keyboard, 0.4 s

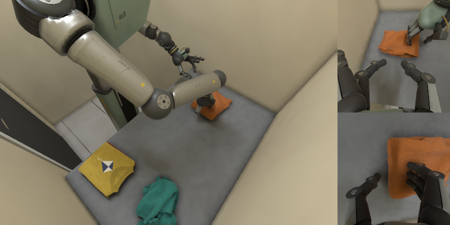R 180 737 535, 8 99 9, 64 -12 76, 59, tips 0 -39 145, 23 38 147, 0 38 147, -23 37 147. L 122 631 714, 66 64 -41, -61 13 -78, 32, tips 0 26 145, 23 -102 129, 0 -24 146, -23 -103 129. Base. Camera 785, -1 82 57, 100 2 0

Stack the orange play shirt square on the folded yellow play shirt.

R> f10 w1
